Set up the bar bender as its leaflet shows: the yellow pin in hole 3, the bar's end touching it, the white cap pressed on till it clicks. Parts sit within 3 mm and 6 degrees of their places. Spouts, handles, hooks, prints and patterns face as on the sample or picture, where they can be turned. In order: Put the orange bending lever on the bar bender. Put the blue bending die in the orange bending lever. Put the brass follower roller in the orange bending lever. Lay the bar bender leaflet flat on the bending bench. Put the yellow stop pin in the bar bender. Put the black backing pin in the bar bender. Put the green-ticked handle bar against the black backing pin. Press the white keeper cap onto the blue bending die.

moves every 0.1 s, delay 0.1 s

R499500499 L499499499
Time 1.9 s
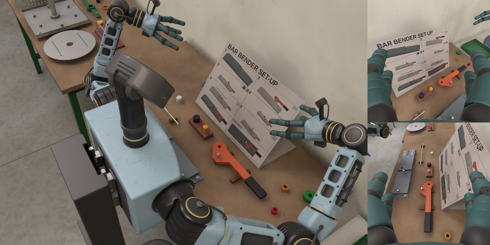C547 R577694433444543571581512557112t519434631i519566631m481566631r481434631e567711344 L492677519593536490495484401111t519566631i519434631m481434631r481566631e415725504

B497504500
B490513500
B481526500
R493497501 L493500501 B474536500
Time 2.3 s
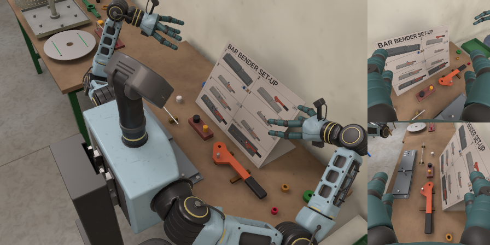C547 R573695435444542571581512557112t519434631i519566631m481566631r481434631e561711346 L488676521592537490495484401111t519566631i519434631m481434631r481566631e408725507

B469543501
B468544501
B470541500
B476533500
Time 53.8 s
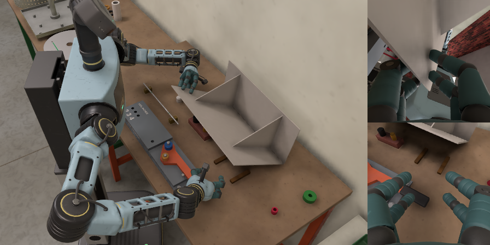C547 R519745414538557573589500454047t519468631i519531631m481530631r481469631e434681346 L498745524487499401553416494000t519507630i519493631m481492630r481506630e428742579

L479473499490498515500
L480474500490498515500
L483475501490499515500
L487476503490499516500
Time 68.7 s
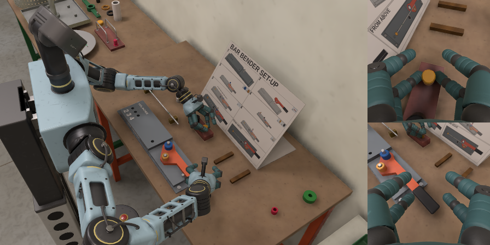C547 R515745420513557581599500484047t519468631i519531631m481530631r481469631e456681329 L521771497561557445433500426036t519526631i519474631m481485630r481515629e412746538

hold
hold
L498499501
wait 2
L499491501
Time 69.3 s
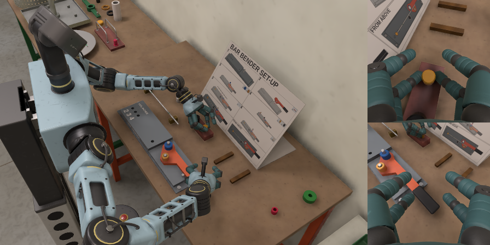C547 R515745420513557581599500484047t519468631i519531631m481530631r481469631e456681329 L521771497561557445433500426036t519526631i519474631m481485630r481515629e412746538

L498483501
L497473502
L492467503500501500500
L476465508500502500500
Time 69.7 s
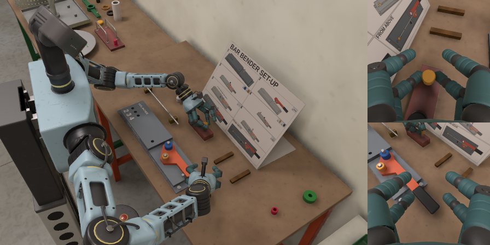C547 R515745420513557581599500484047t519468631i519531631m481530631r481469631e456681329 L521765497561557445433500426036t519526631i519474631m481485630r481515629e412744540

L459467513500503500500e471495521
L443475518500503500500e454495524
L433483521500503500500
L428491523500504500500
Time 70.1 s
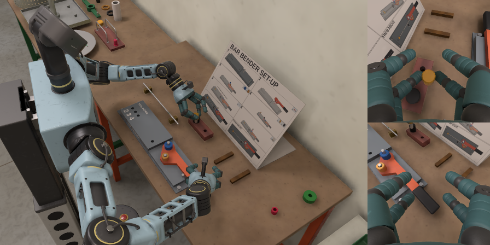C547 R515745420513557581599500484047t519468631i519531631m481530631r481469631e456681329 L506756502560557444431500427036t519526631i519474631m481485630r481515629e400743548

L426497523500504500500
L425499523500504500500
L425500522500504500500e424463517
L425500521500505501500e425457511
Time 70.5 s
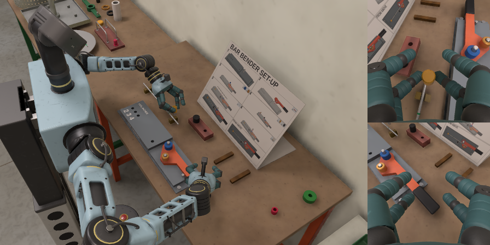C547 R515745420513557581599500484047t519468631i519531631m481530631r481469631e456681330 L483755510558557442429500429036t519526631i519474631m481485630r481515629e376734555

L426500520500505501500e427460498
L427500520500505500500e429472481
L428502520500505500500
L434510520
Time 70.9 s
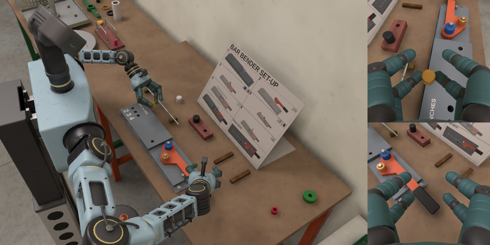C547 R515745420513557581599500484047t519468631i519531631m481530631r481469631e456682330 L461755516556556439426500433036t519526631i519474631m481485630r481515629e353725551

L443518518501503501500
L460523513e473505465
L477522507e487511474
L489516504500501501500e496511484
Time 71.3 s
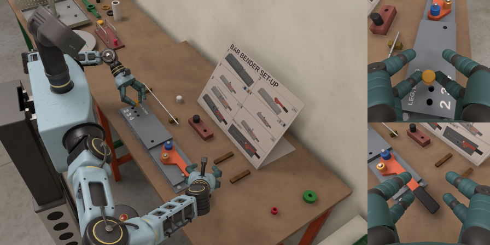C547 R515745420513557581599500484047t519468631i519531631m481530631r481469631e456682330 L446761521554557438424500435036t519526631i519474631m481485630r481515629e342727539

hold
L498504500
hold
hold
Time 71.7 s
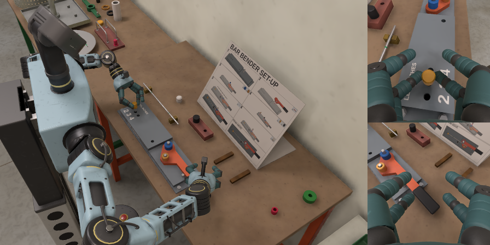C547 R515745420513557581599500484047t519468631i519531631m481530631r481469631e456682330 L445763521553557438424500435036t519526631i519474631m481485630r481515629e342728537

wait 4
L500500500
hold
hold
L499500500
hold
hold
hold
L498501500
L498502500
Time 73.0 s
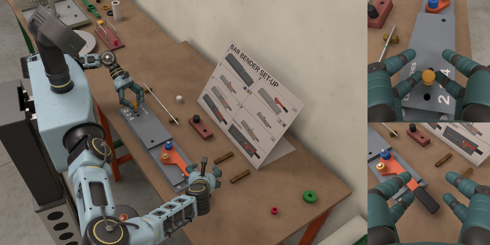C547 R515745420513557581599500484047t519468631i519531631m481530631r481469631e456682330 L445763521553557438424500435036t519526631i519474631m481485630r481515629e342728537

L498504500
L499505499
L499506499
L499506500
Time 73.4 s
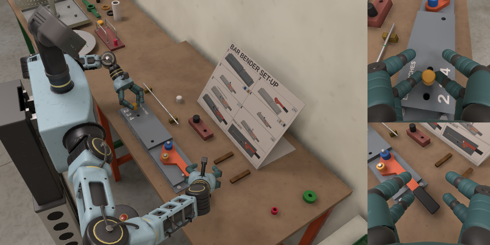C547 R515745420513557581599500484047t519468631i519531631m481530631r481469631e456682330 L445765521553557438424500435036t519526631i519474631m481485630r481515629e342729537

L499507500
L499507500
L499506500
L499506500
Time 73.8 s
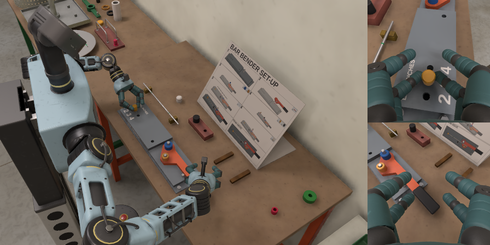C547 R515745420513557581599500484047t519468631i519531631m481530631r481469631e456682330 L445767521553557438424500435036t519526631i519474631m481485630r481515629e342729537

L499506500
L499507500
L499506500
L499505500
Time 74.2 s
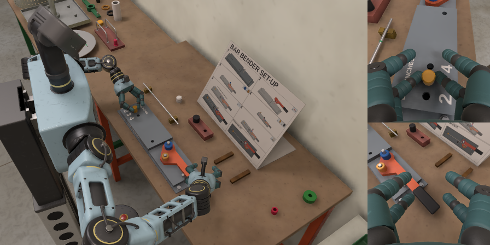C547 R515745420513557581599500484047t519468631i519531631m481530631r481469631e456682330 L445769521553557438424500435036t519526631i519474631m481485630r481515629e342730536

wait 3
Lm500509497r500491497
Lm500501500r500501500
Lt500502500i500498500m500498500r500502500
Lt500505500i500495500m500496500r500504500
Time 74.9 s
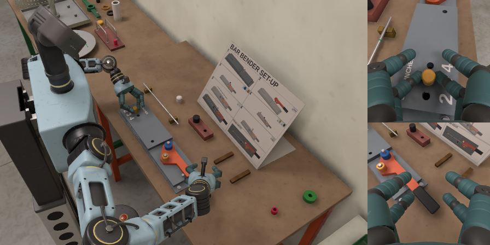C547 R515745420513557581599500484047t519468631i519531631m481530631r481469631e456682330 L445770521553557438424500435036t519526631i519474631m481484630r481517630e342730536

Lt500506500i500494500m500488500r500511500
Lt500503500i500497500m500487501r500512501
Lm500490501
Lt500499500
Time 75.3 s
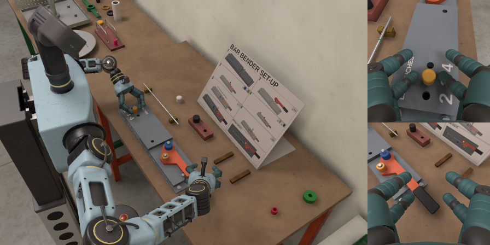C547 R515745420513557581599500484047t519468631i519531631m481530631r481469631e456682330 L445770521553557438424500435046t519532631i519469631m481473630r481527630e342730536

hold
hold
L500496500
L500487500
L507478499
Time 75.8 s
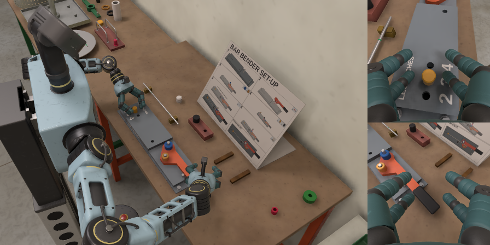C547 R515745420513557581599500484047t519468631i519531631m481530631r481469631e456682330 L445770521553557438424500435045t519531631i519469631m481470631r481530631e342730537

L521470497500498500500
L538471494500496500500
L554476492500494500500
L563483492500493499500
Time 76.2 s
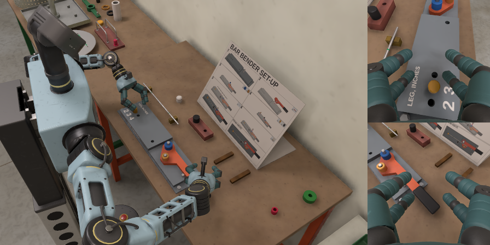C547 R515745420513557581599500484047t519468631i519531631m481530631r481469631e456682330 L453761520554558439426500433045t519531631i519469631m481470631r481530631e349730544

L568489491500492499500
L570493491501492499500e563515524
L570495491501491500500e566522512
L571496491501491500500e569527501
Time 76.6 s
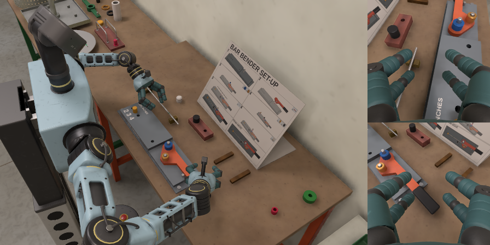C547 R515745420513557581599500484047t519468631i519531631m481530631r481469631e456681330 L474758517559558443431499428045t519531631i519469631m481470631r481530631e368734553

L571497490501492500500
L570501490501492499500
L566505490501493499500
L555509491501494499500
